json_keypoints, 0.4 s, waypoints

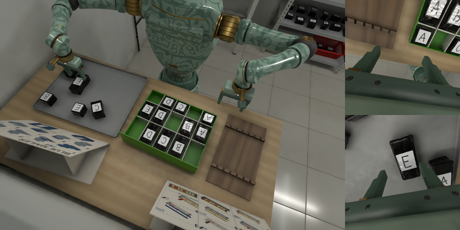R 494 -396 100, 1 0 -100, 3 -100 0, 70. L 415 360 180, 0 0 -100, 0 -100 0, 89. Base. Camera 937 265 880, -47 -15 -87, -37 93 4
{"right": {"points": [493.1, -395.6, 220.0, 492.3, -351.1, 99.9, 495.1, -440.7, 100.1]}, "left": {"points": [415.2, 359.0, 300.0, 414.9, 305.2, 179.8, 414.7, 413.9, 180.3]}, "base": [0.0, 0.0, 0.000]}

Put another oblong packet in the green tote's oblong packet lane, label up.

{"right": {"points": [495.5, -409.9, 220.4, 492.1, -366.5, 100.0, 500.1, -455.7, 100.9]}, "left": {"points": [415.4, 359.3, 299.8, 415.0, 305.6, 179.6, 414.9, 414.3, 180.1]}}
